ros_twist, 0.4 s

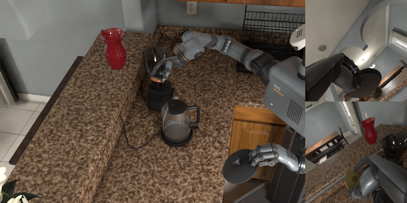R 510 -450 436, 79 27 -55, 11 -95 -30, 38, tips 17 10 124, 27 84 126, 6 45 65, -13 42 58. L 519 204 520, 76 -49 -43, -28 34 -90, 14, tips 17 -31 123, 25 -62 124, 6 -62 124, -14 -58 121. Camera 1142 713 1540, -33 -65 -69, -86 51 -7

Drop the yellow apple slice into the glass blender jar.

right_twist: {linear: {x: -0.133, y: -0.191, z: 0.033}, angular: {x: -0.18, y: -0.42, z: -0.14}}
right_gripper: {position: 0.023}
right_thumb: {thumb_x: 0.003, thumb_y: 0.001, thumb_z: 0.000}
right_index: {index_x: 0.000, index_y: 0.000, index_z: 0.000}
right_middle: {middle_x: 0.000, middle_y: 0.000, middle_z: 0.000}
right_ring: {ring_x: 0.000, ring_y: 0.000, ring_z: 0.000}
left_twist: {linear: {x: 0.000, y: -0.002, z: 0.000}, angular: {x: 0.00, y: 0.00, z: 0.00}}
left_gripper: {position: 0.000}
left_thumb: {thumb_x: 0.000, thumb_y: 0.000, thumb_z: 0.000}
left_index: {index_x: 0.000, index_y: 0.000, index_z: 0.000}
left_middle: {middle_x: 0.000, middle_y: 0.000, middle_z: 0.000}
left_ring: {ring_x: 0.000, ring_y: 0.000, ring_z: 0.000}
